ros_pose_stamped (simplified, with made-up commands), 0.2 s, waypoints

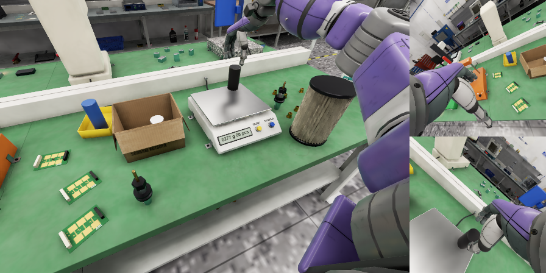R 583 -582 919, -1 0 -100, 99 -16 -1, 59, tips 15 10 124, 21 84 126, 4 84 125, -12 84 121. L 470 120 1102, 0 0 -100, -100 0 0, 96, tips 15 12 123, 21 -106 124, 4 -106 125, -13 -107 122. Camera 186 -57 1156, 52 -50 -69, -69 -72 0
right_pose: {position: {x: 0.5827, y: -0.5822, z: 0.9185}, orientation: {x: -0.761, y: -0.649, z: 0.001, w: 0.002}}
right_gripper: {position: 0.0588}
right_thumb: {thumb_x: 0.0150, thumb_y: 0.0098, thumb_z: 0.1242}
right_index: {index_x: 0.0214, index_y: 0.0836, index_z: 0.1258}
right_middle: {middle_x: 0.0043, middle_y: 0.0835, middle_z: 0.1253}
right_ring: {ring_x: -0.0122, ring_y: 0.0843, ring_z: 0.1215}
left_pose: {position: {x: 0.4701, y: 0.1205, z: 1.1018}, orientation: {x: 0.708, y: -0.706, z: 0.000, w: 0.000}}
left_gripper: {position: 0.0960}
left_thumb: {thumb_x: 0.0151, thumb_y: 0.0120, thumb_z: 0.1231}
left_index: {index_x: 0.0211, index_y: -0.1057, index_z: 0.1242}
left_middle: {middle_x: 0.0040, middle_y: -0.1062, middle_z: 0.1253}
left_ring: {ring_x: -0.0125, ring_y: -0.1069, ring_z: 0.1216}

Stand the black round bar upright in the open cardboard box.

right_pose: {position: {x: 0.5830, y: -0.5908, z: 0.9165}, orientation: {x: -0.766, y: -0.643, z: 0.000, w: -0.001}}
right_gripper: {position: 0.0586}
right_thumb: {thumb_x: 0.0157, thumb_y: 0.0092, thumb_z: 0.1244}
right_middle: {middle_x: 0.0043, middle_y: 0.0834, middle_z: 0.1254}
right_ring: {ring_x: -0.0121, ring_y: 0.0845, ring_z: 0.1215}
left_pose: {position: {x: 0.4700, y: 0.1206, z: 1.1018}, orientation: {x: 0.708, y: -0.706, z: 0.000, w: 0.000}}
